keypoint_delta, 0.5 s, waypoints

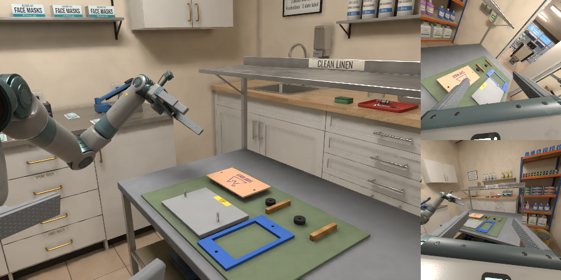R -113 169 252, 52 7 85, 83 21 -52, 128. L -69 245 1001, 69 36 -63, -28 -67 -69, 128. Base. Camera 479, -1 30 95, 100 4 0

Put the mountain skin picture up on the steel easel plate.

R500500500 L550536466588565575378583527 B500500500
